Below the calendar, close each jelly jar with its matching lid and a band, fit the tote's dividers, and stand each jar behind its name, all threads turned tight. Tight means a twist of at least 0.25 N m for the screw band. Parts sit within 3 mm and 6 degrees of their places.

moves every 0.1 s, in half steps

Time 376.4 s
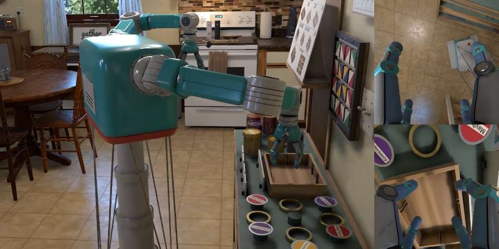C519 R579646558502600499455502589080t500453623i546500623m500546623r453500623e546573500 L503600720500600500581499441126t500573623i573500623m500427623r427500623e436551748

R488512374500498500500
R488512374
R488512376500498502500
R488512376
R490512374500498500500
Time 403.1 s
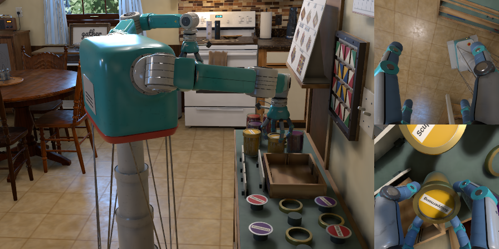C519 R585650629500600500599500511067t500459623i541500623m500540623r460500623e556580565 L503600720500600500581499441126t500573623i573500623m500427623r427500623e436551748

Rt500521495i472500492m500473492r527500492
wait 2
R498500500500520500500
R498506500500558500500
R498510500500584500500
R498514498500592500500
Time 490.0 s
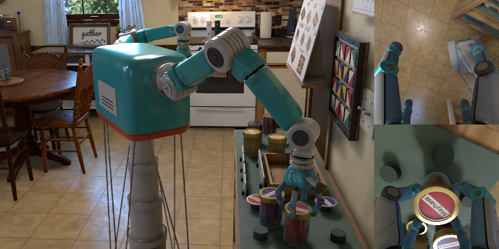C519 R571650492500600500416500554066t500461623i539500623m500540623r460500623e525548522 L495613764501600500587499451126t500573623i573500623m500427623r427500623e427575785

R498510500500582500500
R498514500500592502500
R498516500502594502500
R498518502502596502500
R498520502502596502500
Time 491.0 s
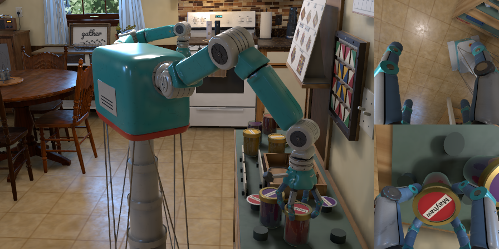C519 R570651493501600499565500576066t500461623i539500623m500540622r460500622e529547524 L495613764501600500587499451126t500573623i573500623m500427623r427500623e427575785

R498522502502596502500
R498520502504594500500
R498520502504594500500
R498520504502596502500
R498520504502596502500
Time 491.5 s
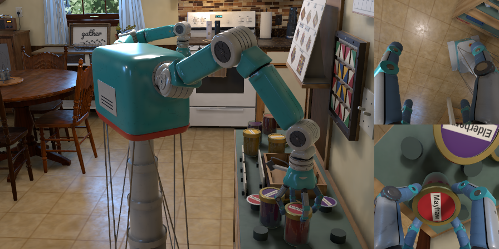C519 R571651493500600499600500498066t500461623i539500623m500540622r460500622e531547526 L495613764501600500587499451126t500573623i573500623m500427623r427500623e427575785

R498520502504572500500
R502500496500476500500
hold
R500504498
hold
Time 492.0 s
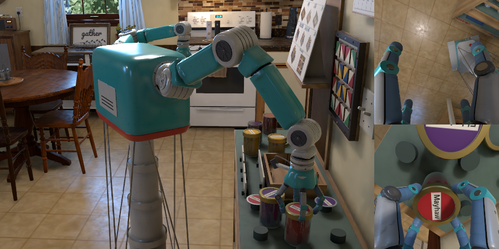C519 R571651493500600498600500491066t500461623i539500623m500540622r460500622e531546526 L495613764501600500587499451126t500573623i573500623m500427623r427500623e427575785

hold
R500498498
hold
R500500500
hold
R500498500
hold
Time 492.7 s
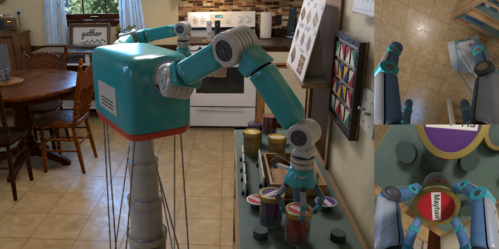C519 R571651493500600499600500491066t500461623i539500623m500540622r460500622e531546526 L495613764501600500587499451126t500573623i573500623m500427623r427500623e427575785

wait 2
Rt500516496i477500493m500477494r523500494
Rt500507499i490500499m500490499r510500499
Rt500499500i501500500m500501500r499500500
Rt500498500i502500500m500502500r498500500
Rt500497500i503500500m500503500r498500500
Rt500497500i504500500m500503500r497500500
Rt500494500i506500500m500506500r494500500
Rm500504500
R498498498m500503500r497500500
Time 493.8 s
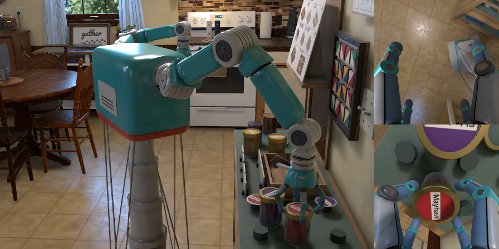C519 R571651493500600499600500491079t500453623i546500623m500546623r453500623e531546526 L495613764501600500587499451126t500573623i573500623m500427623r427500623e427575785

hold
hold
R498488502
R498472504500498500500
R499452510500490500500
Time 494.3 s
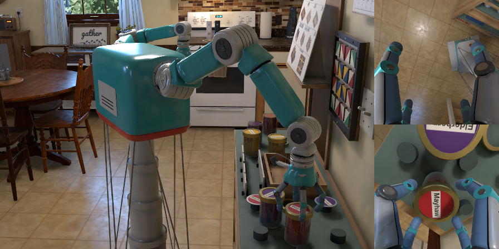C519 R571648493500600499600500491082t500452623i547500623m500547623r452500623e531544527 L495613763501600500587499451126t500573623i573500623m500427623r427500623e427575785

R500434522500480500500
R501418536500468500500
R500404550500460500500
R494400564500452500500
R490404571500446502500
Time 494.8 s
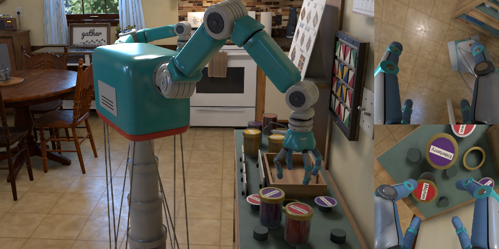C519 R571626504501600498597500523082t500452623i547500623m500547623r452500623e524528539 L495613764501600500587499451126t500573623i573500623m500427623r427500623e427575785

R488422571502448502500e436456516
R488442563502456502500e416486470
R489454555502462500500e414510448
R486460563502458500500e423524445
R481460583500450500500e432532448
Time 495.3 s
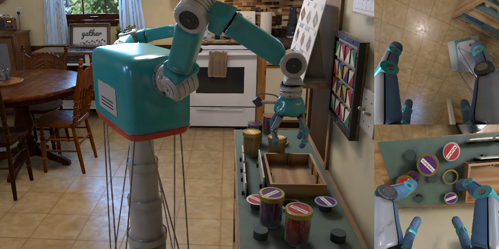C519 R568610523500600500579500562082t500452623i547500623m500547623r452500623e504524533 L495613763501600500587499451126t500573623i573500623m500427623r427500623e427575785

R477464600498442500500e449532459
R472476610500438500500e469534465
R470488616502436502500e492546459
R472494616502436502500e515542465
R473496618500434500500e536530479
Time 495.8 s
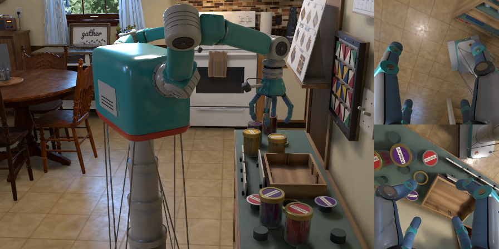C519 R561605553500600499532501595082t500452623i547500623m500547623r452500623e497534523 L495613763501600500587499451126t500573623i573500623m500427623r427500623e427575785

R475498620500434500500e559526487
R477498620502436502500e585536490
R481498619502434502500
R487500617502434502500
R492500608502440500500
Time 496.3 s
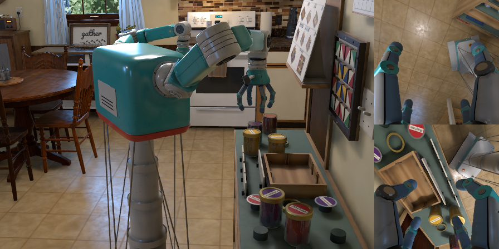C519 R556605586500600499470501595082t500452623i547500623m500547623r452500623e524547521 L495613763501600500587499451126t500573623i573500623m500427623r427500623e427575785

R495498600502446500500e654600552
R499498606502444500500e643578585
R502498617500436500500
R503502623500432502500
R505508623502432502500e583532630
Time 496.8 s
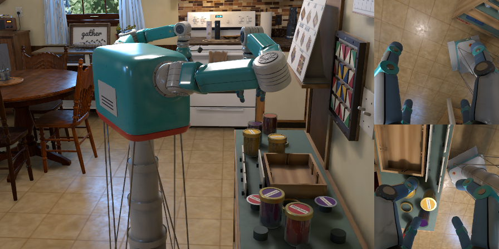C519 R556605617500600499423500563082t500452623i547500623m500547623r452500623e562569547 L495613764501600500587499451126t500573623i573500623m500427623r427500623e427575785

R505518619502434500500e556506619
R504530615502434500500e540508614
R504546611502436500500e530528611
R507560603502440500500e521544598
R506572591502446500500e510546587
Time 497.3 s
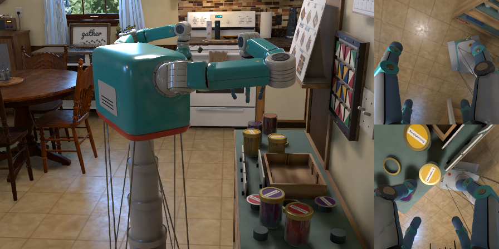C519 R558616648500600499400500507082t500452623i547500623m500547623r452500623e573575579 L495613764501600500587499451126t500573623i573500623m500427623r427500623e427574785

R505580579502454500500
R505576561502464500500
R504564545504472500500
R501550528504480498500
R500534518502488498500
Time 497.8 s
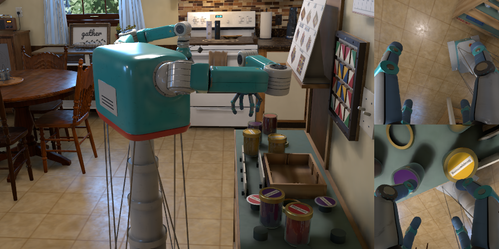C519 R559635663500600500403500475082t500452623i547500623m500547623r452500623e573585593 L495613764501600500587499451126t500573623i573500623m500427623r427500623e427574785

R499518510500494500500
R500506504
hold
hold
hold
hold
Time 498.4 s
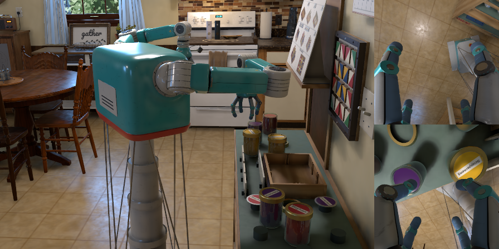C519 R559638665500600500404500472082t500452623i547500623m500547623r452500623e573587594 L495613764501600500587499451126t500573623i573500623m500427623r427500623e427574785

B498500502
B491500512
B480499529
B470499546
R490494497 L488494496 B462500556
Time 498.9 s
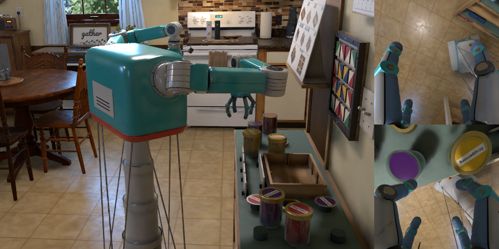C519 R551638668500600500406499465082t500452623i547500623m500547623r452500623e569587597 L480613761500600500591499458126t500573623i573500623m500427623r427500623e410574778

B458501565
L500498500 B457502571
R500498502500498500500 B462504570
L498498499 B471505562
B481506554
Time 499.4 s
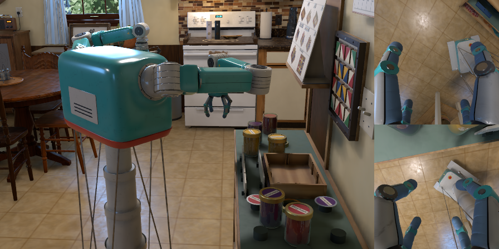C519 R529637670500600500413500450082t500452623i547500623m500547623r452500623e559587605 L444612751501600500596499472126t500573623i573500623m500427623r427500623e373574757

B494506541
L503500503 B511507534
B527508532
R504500506 L506502507 B540507527
B548505529
